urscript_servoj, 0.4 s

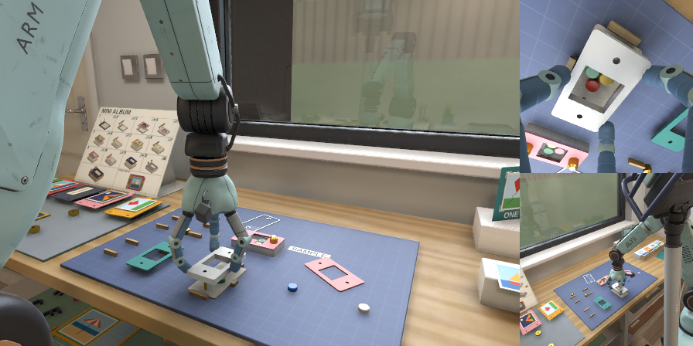R joints -32 11 118 -9 42 -68, 325 214 48, -1 0 -100, -30 96 0, 73, tips 0 -45 147, 39 23 146, -38 22 146. Torso joints 152. Base. Camera 6 -218 338, 69 68 -26, 70 -71 0
servoj([-0.5671, 0.1914, 2.0668, -0.1570, 0.7306, -1.1942])
rq_move(124)
set_thumb([0.000, -0.045, 0.147])
set_index([0.039, 0.023, 0.146])
set_middle([-0.038, 0.022, 0.146])
set_torso([0.152])
set_base([0.000, 0.000, 0.0000])

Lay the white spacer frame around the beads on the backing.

servoj([-0.5626, 0.2244, 2.0802, -0.1647, 0.6832, -1.1877])
rq_move(151)
set_thumb([0.000, -0.038, 0.146])
set_index([0.038, 0.019, 0.146])
set_middle([-0.037, 0.018, 0.146])
